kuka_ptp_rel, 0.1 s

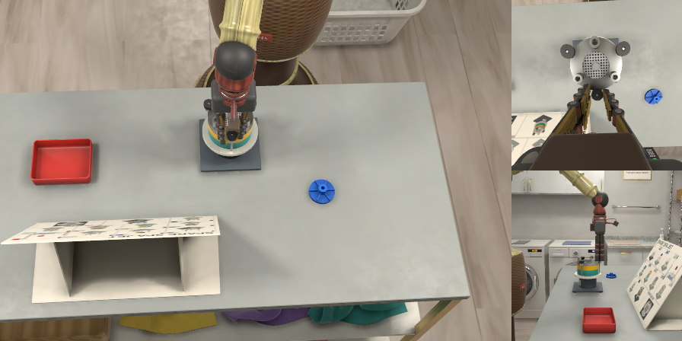R joints 2 19 27 86 0 49 166, 634 -20 168, 0 -1 -100, -21 98 0, 26. Torso joints 260. Base. Camera 1419 79 1522, -46 -2 -89, -14 99 5

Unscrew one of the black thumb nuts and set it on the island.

PTP_REL {A1 0.19, A2 -0.21, A3 0.10, A4 0.18, A5 0.58, A6 -0.33, A7 -12.73}
GRIP(15.2)
